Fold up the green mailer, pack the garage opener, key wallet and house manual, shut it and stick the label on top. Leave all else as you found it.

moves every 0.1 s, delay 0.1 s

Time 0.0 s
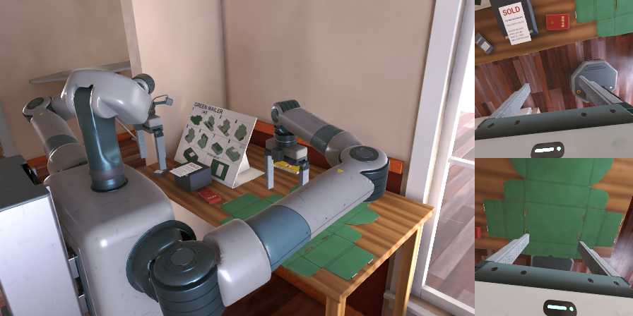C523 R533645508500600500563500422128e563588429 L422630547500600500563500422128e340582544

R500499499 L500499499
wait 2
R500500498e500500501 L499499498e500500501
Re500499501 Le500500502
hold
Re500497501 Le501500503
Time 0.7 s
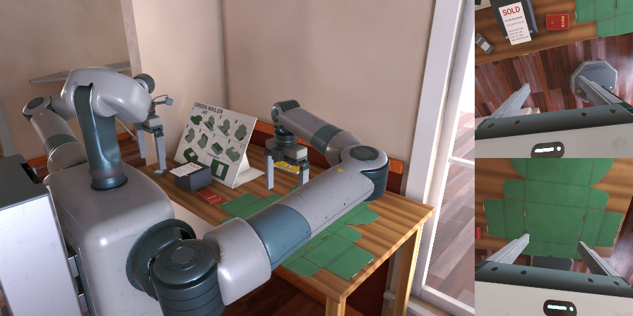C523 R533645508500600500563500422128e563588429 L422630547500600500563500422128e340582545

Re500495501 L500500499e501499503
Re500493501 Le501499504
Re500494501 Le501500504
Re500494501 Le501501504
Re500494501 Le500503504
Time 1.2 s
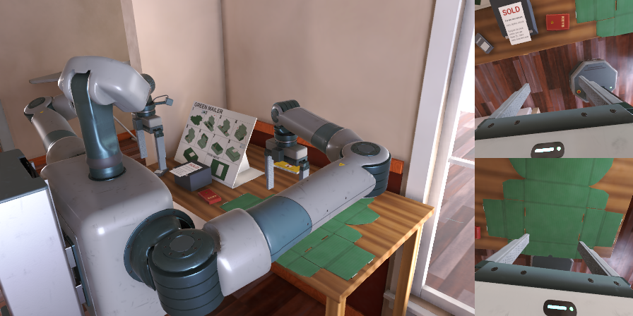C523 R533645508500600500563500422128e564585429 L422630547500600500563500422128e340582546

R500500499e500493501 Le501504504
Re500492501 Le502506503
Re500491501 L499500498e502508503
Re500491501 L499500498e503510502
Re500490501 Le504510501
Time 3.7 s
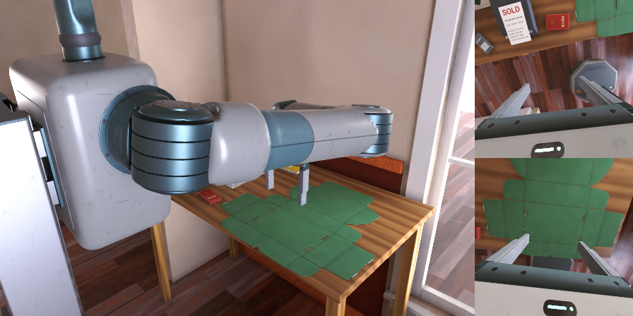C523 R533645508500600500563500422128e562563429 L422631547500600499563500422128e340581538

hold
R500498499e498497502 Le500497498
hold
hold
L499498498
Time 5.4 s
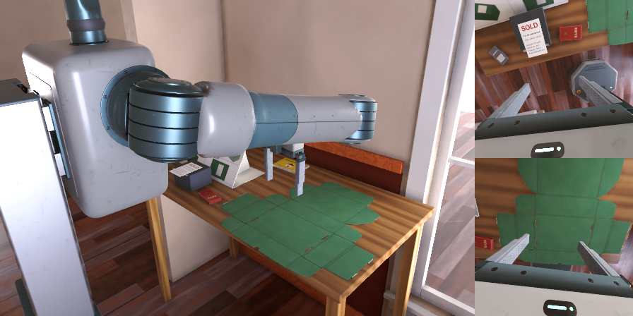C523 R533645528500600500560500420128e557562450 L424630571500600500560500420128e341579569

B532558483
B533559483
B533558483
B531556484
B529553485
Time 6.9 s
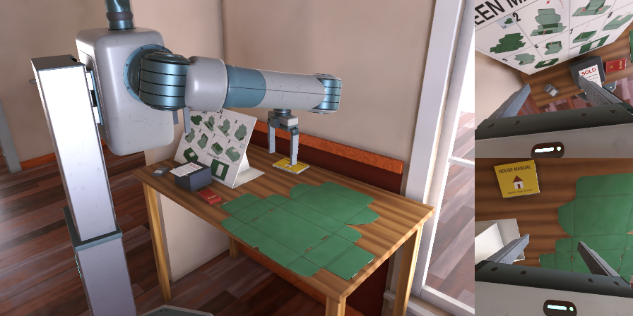C523 R538645579500600500550500413128e554562497 L435630635500600500550500413128e352579640

hold
hold
hold
hold
hold
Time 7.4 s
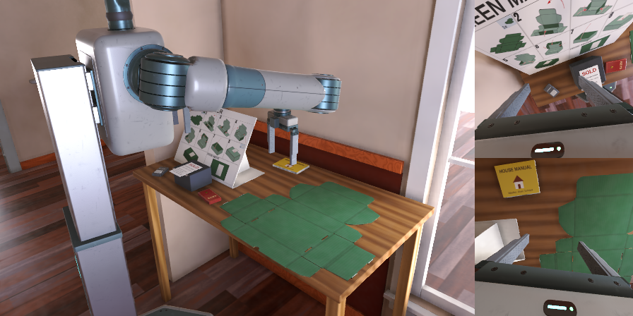C523 R538645580500600500550500413128e554562497 L435630636500600499550500413128e352579640

hold
hold
R507502486501499500460 L514503486500499500460e515501509
R516505472501498500460 L527507473500499499460e530507513
R524508461501498500460 L539509462500498499460e545521513
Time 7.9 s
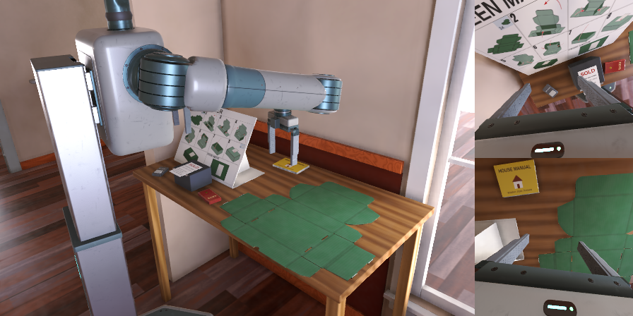C523 R540646576500600500551500414098e556562493 L439632632500600500551500414092e357580642

R526509457502497500460 L544509458500498499460e552528510
R526509456502497500460 L545510457500498499462e557526510
R525509456502497500486 L545511457500498498500e559520509
R525508456501497500500 L544512456499498498500e560517507
R525508456501497500500 L545512456499498498500e562513506
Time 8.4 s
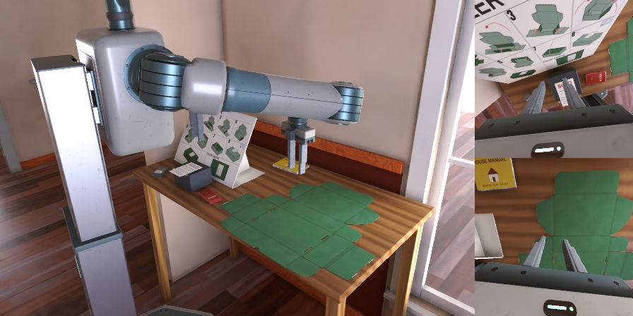C523 R551650557500600503554502416045e563563473 L459637613502600500553499415045e382590645

R526508456501497500500 L545512456499498498500e564510504
R526509456502497500500 L545512457499498498500e563506502
R527509455502497500500 L545513457499498498500e564502500
R526509456502497500500 L545514458500497498500e564502496
R526509456501497500500 L545515457500497498500e563506490
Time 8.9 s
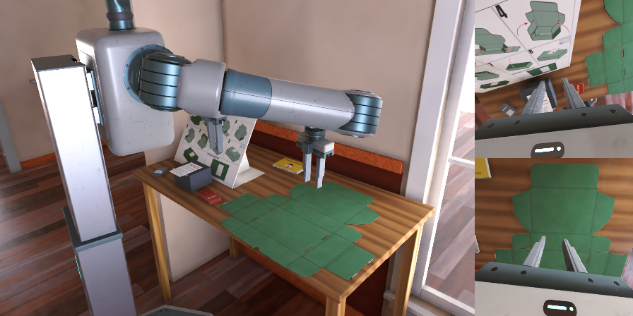C523 R563655537500600506558505419045e565563451 L479643594504600499556497417045e410593645

R526509456501497500500 L544516458499497498500e560507486
R526509456501497500500 L545517459499497498500e557512480
R526508456501497499500 L546517461499497498500
R525508456502497499500 L547518464500497498500
R525508456502497500500 L549520467500496497500
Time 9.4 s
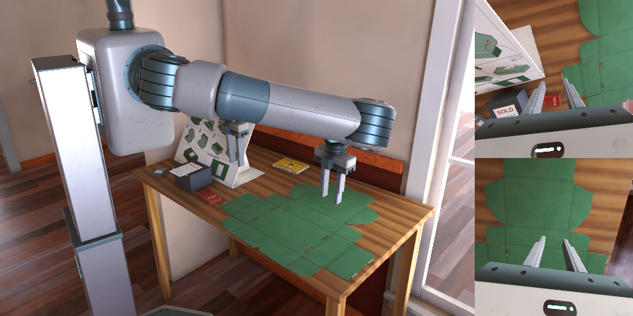C523 R574659518500600508562506422045e564563432 L499651576506600499560496420045e436599635

R526509456502497500500 L551522472500496497500
R526509457501497500500e494498469 L553523477499496497500
R523515461501497499500e494500475 L550527482499496497500
R519521468501498499500 L546532487500496497500
R512530479 L533539492500497497500
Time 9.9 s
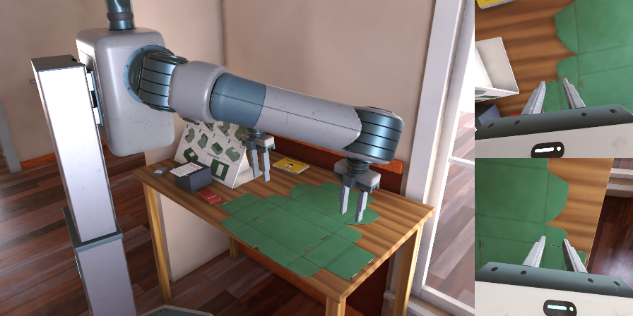C523 R585665499500599510566508425045e561563418 L521663565508600499565494424045e451606621

R506536488 L519545496
R501535496 L506542499
R499527500 L500533501e495510494
R499516501 L499519501
hold
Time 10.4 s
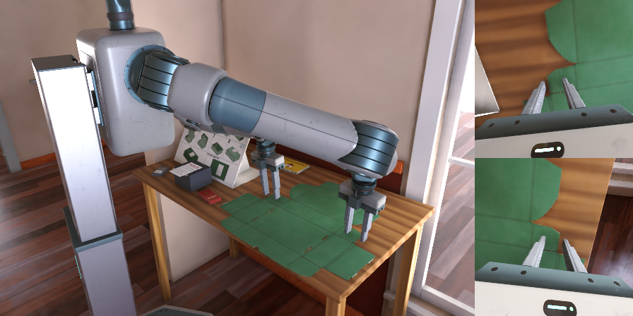C523 R587679496500599511566508425045e559570419 L527679563510599499566493425045e451611615

hold
R497502502 L500502498
R495501504 L502501496
R493501506 L504501494
R491499507501499501500 L505499492
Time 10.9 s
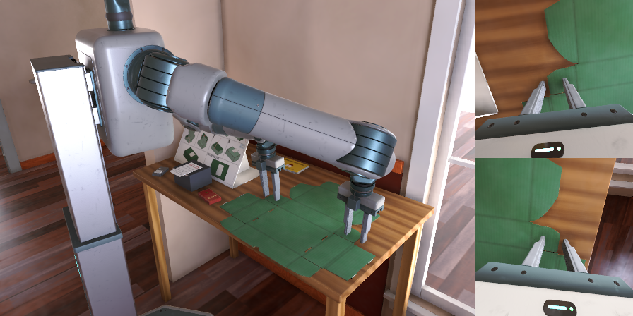C523 R586679497501600510566506425046e559571420 L527679563510600500566494425047e453611614

R490492506502499502500 L504492492498500498500
R490483504503500503500 L501483493497500497500
R490475503504500504500e501487491 L500475492496500496500
R487471505505500504500 L501472489495500496500
R484471509505500504500 L505471485495500495500
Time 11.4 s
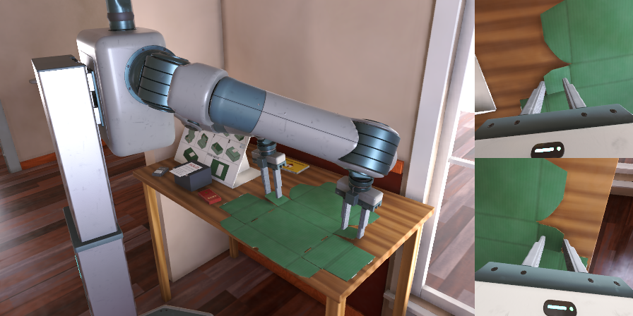C523 R583672498498599513566511426046e559567417 L528672560513599497566489425046e453610615

R481473514505500505500 L510473482494500495500
R475480522507500507500 L518480476493500493500
R473488526509500509500 L524489473491500492500
R469498530511500510500 L527498470489500490500
R469505532511500510500 L527506469489500490500e500512486
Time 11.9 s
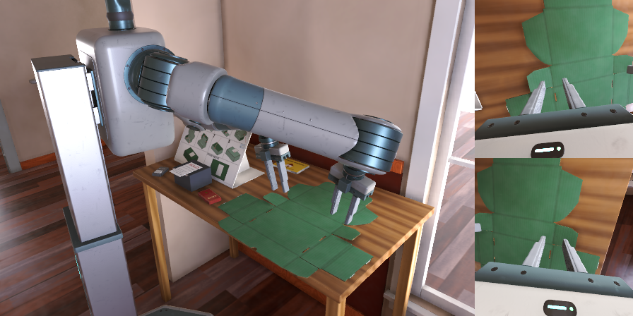C523 R574665507488596524564526428045e559567416 L536665549522596485564474428045e455611611

R471513530510500509500 L526513472490500490500e499513485
R474517527508500508500 L523518474492500492500e501512483
R479520521505500505500 L518520479495500495500
R484519516503500502500 L513519485497500497500
R490513509 L508513491
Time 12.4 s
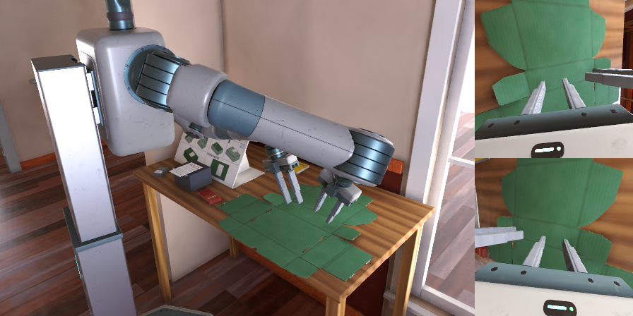C523 R564673519478591534561540432045e558575421 L546673538531592475561460431045e456616604

R496504503 L501504497
R504489495499500499500e503491499 L493488506502500500500
R511476488497500497500 L486475514504500502500
R517467481494500494500 L480466520507500506500
R517464476491500491500 L475463520510500510500
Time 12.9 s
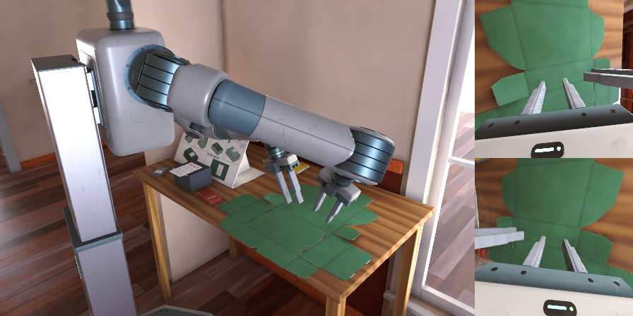C523 R566668516481593532562536431045e559571419 L543668541529593478562464430045e456614607

R509460476489498489500 L474459509512502511500
R498458478490495489500 L473459496513505510500
R490468486494490491500 L476469485512511506500
R487483492499485493500 L479483480511516503500e524485492
R486497499502481496500 L483495478510520501500
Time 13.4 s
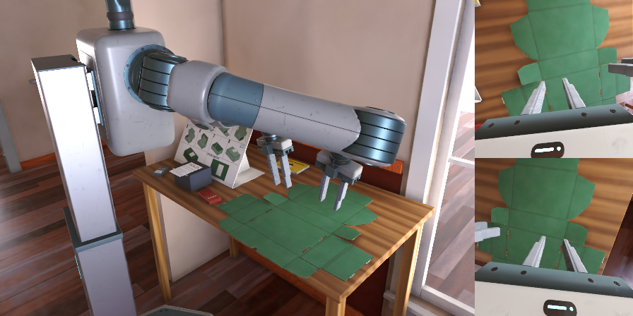C523 R566654507493598520573519434045e560561414 L533654540518598493556484419045e466606606

R487502502504479497500e500499500 L485500478509521500500
R487504504504479497500 L486502478508521500500
R487504504504479497500 L486502478507521499500
R487504503505479497500 L486502478507521499500
R487504503505479498500 L486503477508521499500
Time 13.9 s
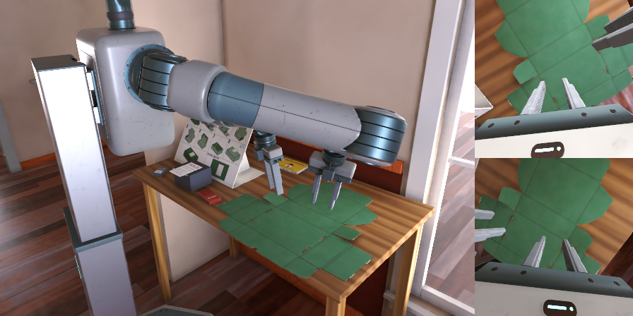C523 R561656509491597523591518463045e559561413 L527654530518598500526495404045e472603602

R488504503505480497500 L486503477508520499500
R487504503505480497500 L487502477508520499500
R487504503504480497500 L487502478507521499500
R487504503504479497500 L487502478507521499500
R487504503504479497500 L486502478507521499500
